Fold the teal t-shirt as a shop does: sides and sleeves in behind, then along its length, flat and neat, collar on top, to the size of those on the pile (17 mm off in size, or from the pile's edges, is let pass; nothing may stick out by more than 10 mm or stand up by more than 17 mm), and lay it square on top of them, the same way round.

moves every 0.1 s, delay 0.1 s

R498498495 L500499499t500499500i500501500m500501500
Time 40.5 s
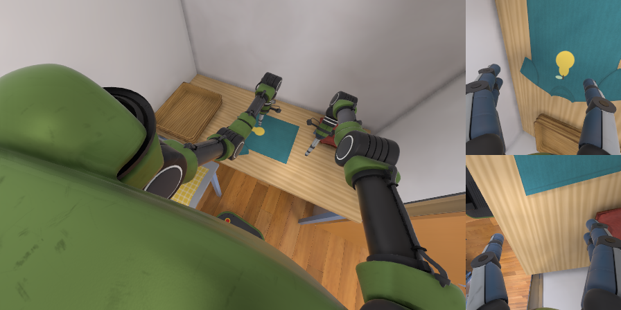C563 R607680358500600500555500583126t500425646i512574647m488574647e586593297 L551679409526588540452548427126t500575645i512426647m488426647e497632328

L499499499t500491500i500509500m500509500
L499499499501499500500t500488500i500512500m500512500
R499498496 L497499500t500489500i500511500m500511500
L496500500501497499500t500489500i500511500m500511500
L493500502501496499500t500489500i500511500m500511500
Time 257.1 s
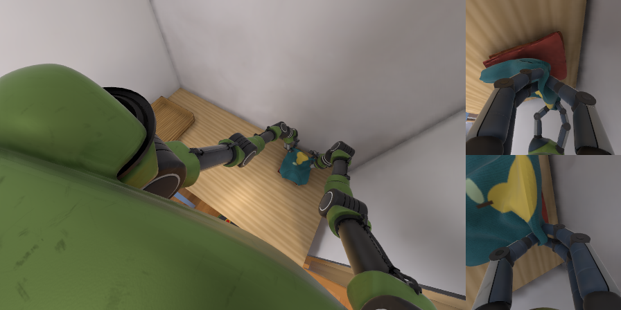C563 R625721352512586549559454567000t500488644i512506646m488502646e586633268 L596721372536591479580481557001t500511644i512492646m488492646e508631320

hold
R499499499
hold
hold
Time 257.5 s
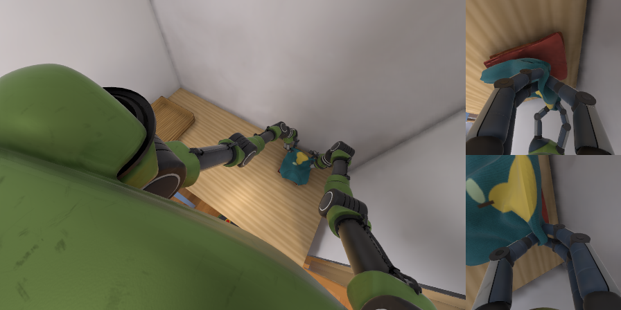C563 R625721353512586549559454567000t500488644i512506646m488502646e586633268 L596721373536591479580481557001t500511644i512492646m488492646e508631321

hold
Le500502500
Re500504500 L498497498e497508498
R499498499e499510498 Le495515495
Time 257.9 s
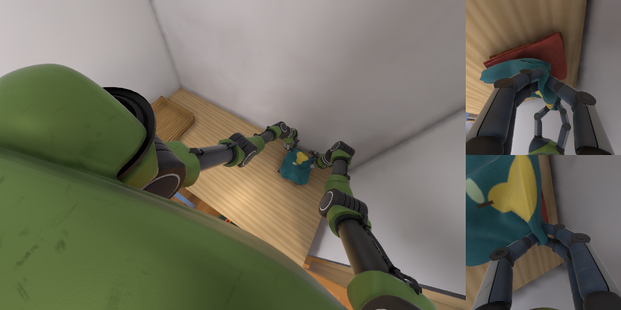C563 R625720353512586549559454567000t500488644i512506646m488502646e586633268 L596720373536591479580481557001t500511644i512492646m488492646e507631320

Re498515497 Le494521494
Re498520496 L499497499e493525493
R499498499e498523496 Le493528493
Re498525496 Le493529494
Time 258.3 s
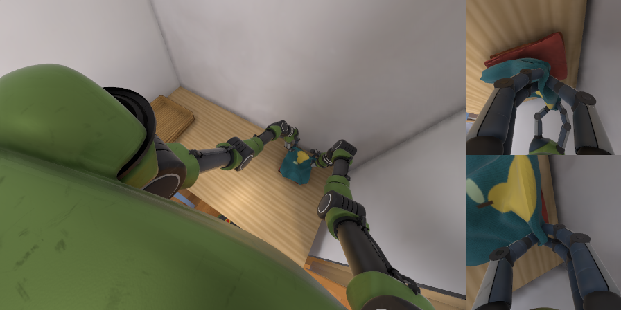C563 R625716353512586549559454567000t500488644i512506646m488502646e585634266 L596716373536591479580481557001t500511644i512492646m488492646e505635318

Re498527496 Le494530494
Re498528497 Le495530495
Re499527498 Le496530496
Re499526499 Le497529497
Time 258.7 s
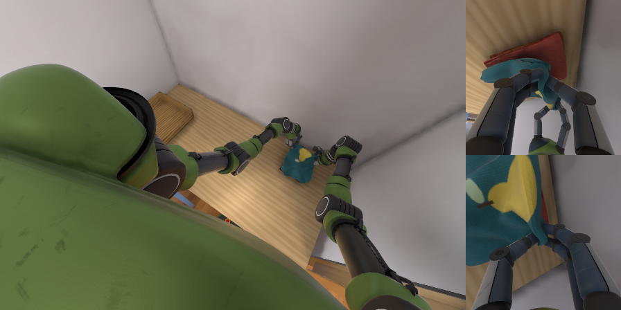C563 R625708353512586549559454567000t500488644i512506646m488502646e584636264 L596708373536591479580481557001t500511644i512492646m488492646e502638315

Re500525500 L499499499e498527498
Re500523500 Le498525499
R499500499e501520501 L499499499e499522500
Re501517501 Le500518500
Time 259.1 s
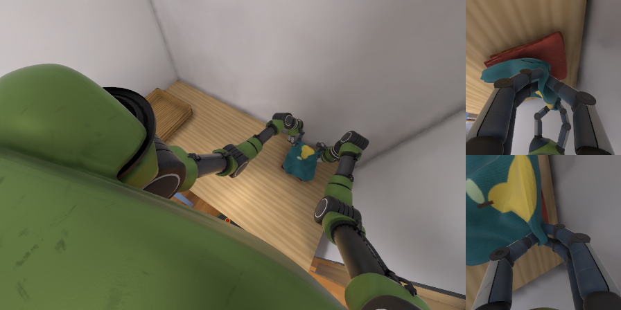C563 R625699353512586549559454567000t500488644i512506646m488502646e583637263 L596699373536591479580481557001t500511644i512492646m488492646e500639313

Re501513502 Le500514501
L499500499
Re501506502 Le501506501
hold
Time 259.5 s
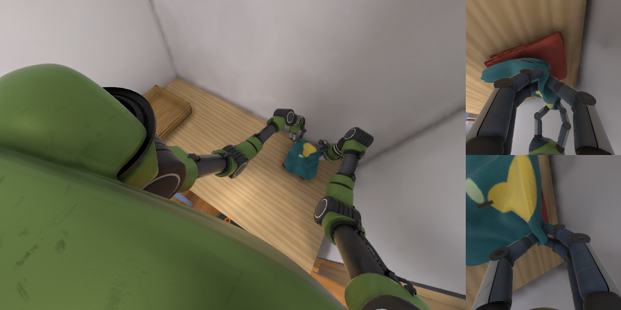C563 R625694353512586549559454567000t500488644i512506646m488502646e583637263 L596694373536591479580481557001t500511644i512492646m488492646e500640313

hold
hold
hold
R500501500 L499500500
R500502500498500500500 L500502501501500501500
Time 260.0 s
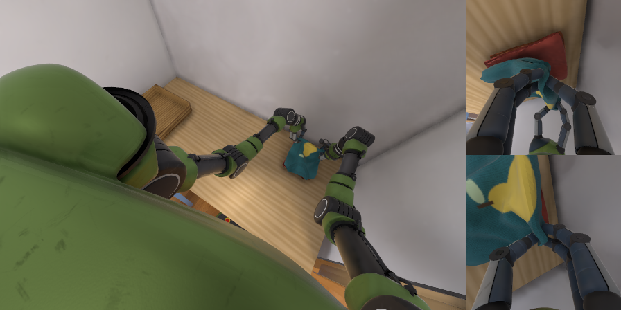C563 R625693353512586549559454567000t500488644i512506646m488502646e583637263 L596693373536591479580481557001t500511644i512492646m488492646e500640313

R501505502497500499500 L501504502501499503500
R501507503495499499500 L502506502502499504500
R502508504494499499500 L502508503503499505500
R503508504494499499500 L502509503503499505500
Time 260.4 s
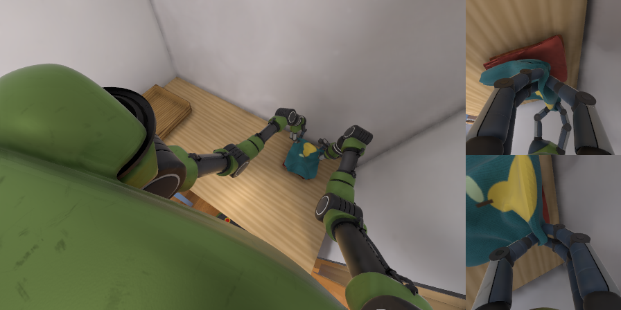C563 R626695354513588545558456569000t500488644i512506646m488502646e584636265 L597694374533592481580483557001t500511644i512492646m488492646e501639314

R502508504494499499500 L502509504503499505500
R502508504494499498500 L502508504502499504500
R501506503495499499500 L502506503502500503500
R500504501496500499500 L501504501502500503500
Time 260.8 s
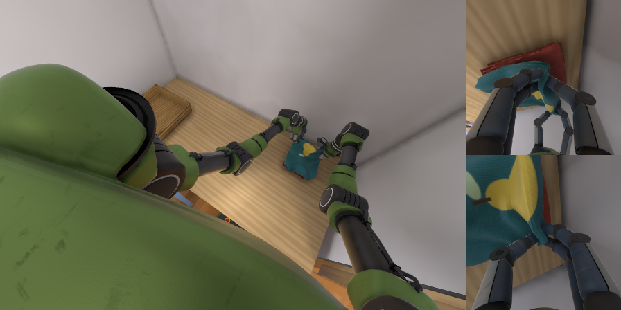C563 R627698355513591539557461572000t500488644i512506646m488502646e586630271 L598698375528594484581486557001t500511644i512492646m488492646e504637315

L500501500
hold
L499499499500500500500
hold
hold
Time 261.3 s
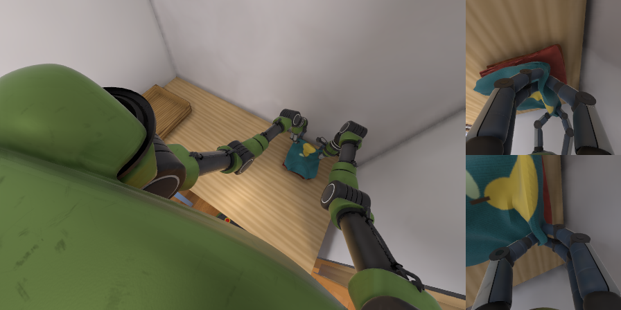C563 R627699356514592536557463573000t500488644i512506646m488502646e587628273 L598699375526595485581487557001t500511644i512492646m488492646e505636315

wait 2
R499500500 L499500500
R500501500501499499500 L499501500501499499500
R500502501501499498500 L500503501503499498500
R501504501501499497500 L500504501505498497500
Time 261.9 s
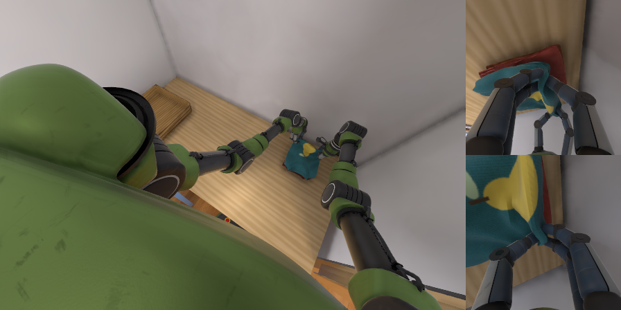C563 R628699356514592537556462574000t500488644i512506646m488502646e587627274 L598699376527595485581486557001t500511644i512492646m488492646e505636315

R501505502501499497500 L500505501507498497500
R501506502502499497500 L500506501507498497500
R501506502502499497500 L500507502507498497500
R501506502502499497500 L501506503507498497500
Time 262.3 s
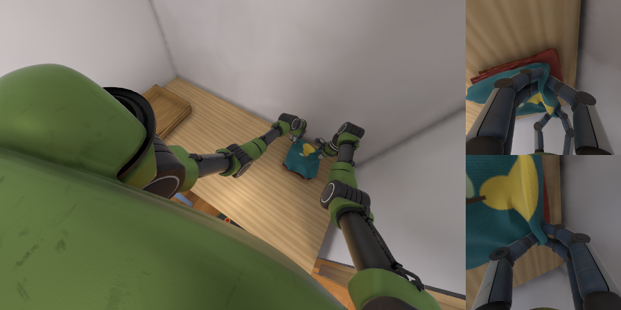C563 R628701357517591538554459574000t500488644i512506646m488502646e587627274 L598701377531595493579479558001t500511644i512492646m488492646e504638313

R501505503501499497500 L501506502507498497500
R501505503501499497500 L501506502506498497500
R500504502501499497500 L500505501505498497500
R500503500 L500503501
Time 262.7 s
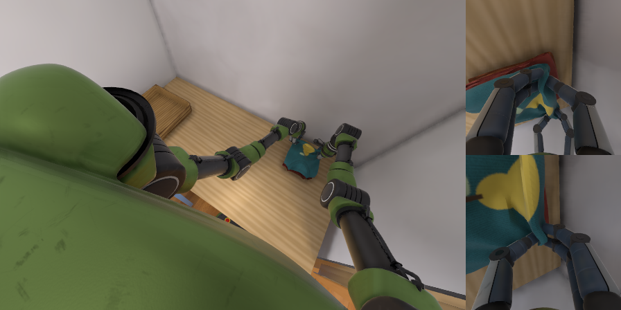C563 R629704358520590540551456574000t500488644i512506646m488502646e586627274 L599704378534594501577472558001t500511644i512492646m488492646e503639311

hold
L499499499501500500500
R499499499 L499499499
hold
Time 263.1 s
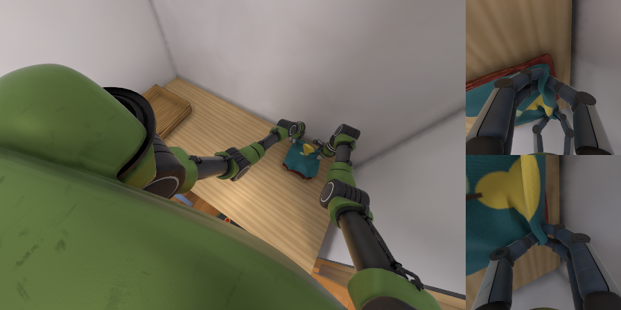C563 R629704359521589541551455574000t500488644i512506646m488502646e586627274 L599705378535594503576470558001t500511644i512492646m488492646e502640310

hold
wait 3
R499498498
hold
hold
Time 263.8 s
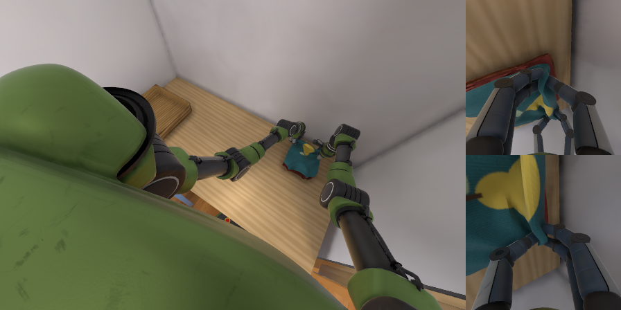C563 R629704359521589541551455574000t500488644i512506646m488502646e586627274 L599705378535594504576470558001t500511644i512492646m488492646e502640310

hold
R498498498 L499498498
R498496497501500500500 L498496497499501500500
R496491494503499500500 L497490494499502501500
R496485492504499500500 L495485491498504501500
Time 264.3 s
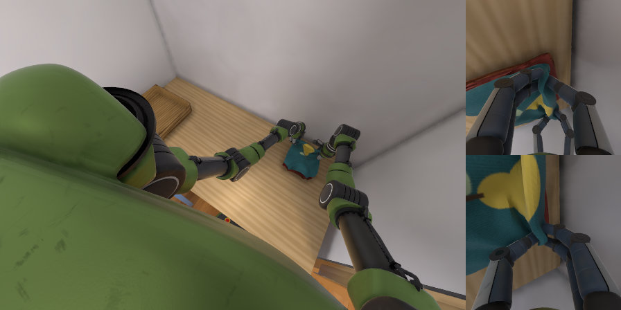C563 R629704358520589541551455573000t500488644i512506646m488502646e586628274 L599704378535594503576470557001t500511644i512492646m488492646e502640310

R494480488505499501500 L494479487497505502500
R492476486506499501500 L493475484496507502500
R491475484508499501500 L492473482496507501500
R490475482509499501500 L490474481496506500500
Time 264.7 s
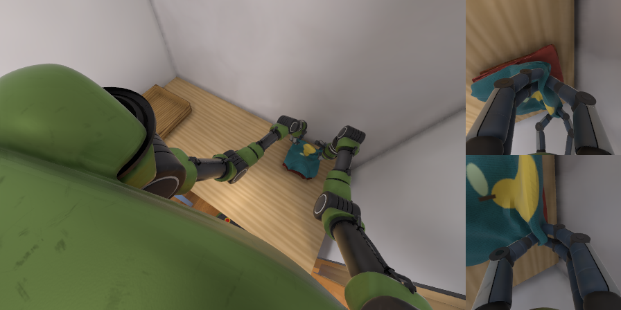C563 R627697355519586547550450571000t500488644i512506646m488502646e583635267 L597697374533594498580474553001t500511644i512492646m488492646e500642309

R489476481509499500500 L489475481496505498500
R488476480510499500500 L489475480496505497500
R488476480510500499500 L489475480497505495500
R487476479511500499500 L488476480497504495500
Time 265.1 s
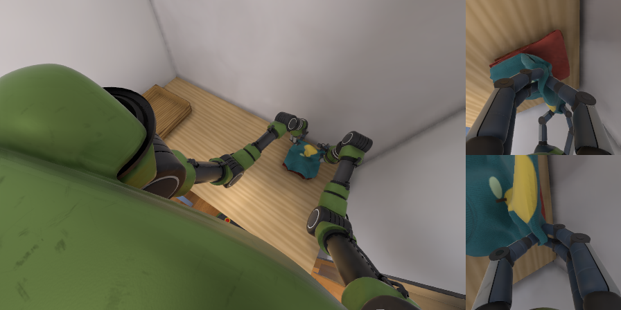C563 R623688349518580556549443565000t500488644i512506646m488502646e578644256 L594688367535593491583474549001t500511644i512492646m488492646e496645306

R487477479510501499500 L488477479497504495500
R487478478510501499500 L487478479497504496500
R488479478509502499500 L487477479497504496500
R488479478509502499500 L487478479497504496500
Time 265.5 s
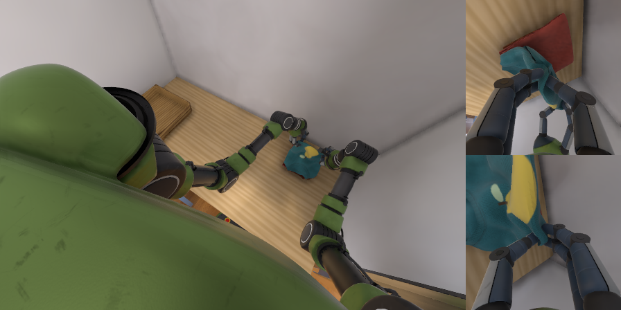C563 R619680341521572567549434556000t500488643i512506646m488503646e572651243 L590679359540591486584470546001t500511644i512492646m488492646e490649301

R488481481509502500500 L488480480497504496500
R490484483508501500500 L490483483498503497500
R493489488505501500500 L493489488498502498500
R496493493 L496493493
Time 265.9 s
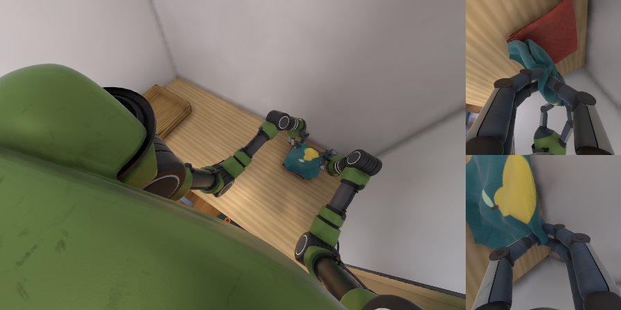C563 R616674336522566572550429550000t500488643i512506646m488503646e568653236 L586674354543589483584468544001t500511644i512492646m488492646e487651299

L498497497499501499500
R499499499501500500500
hold
hold
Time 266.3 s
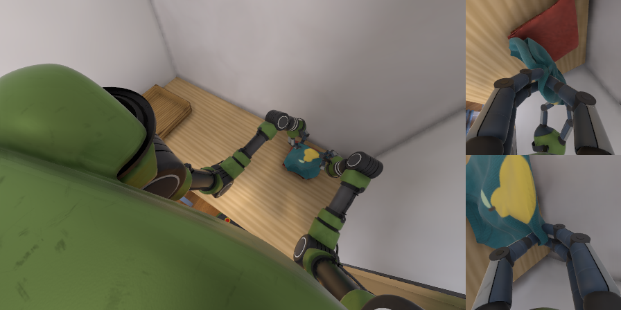C563 R615673334522565573550428548000t500488643i512506646m488503646e567654234 L586673352543588481584468543001t500511644i512492646m488492646e486651298

hold
hold
hold
R499497499 L499497500
R499490499e500491501 L499490499e501490501
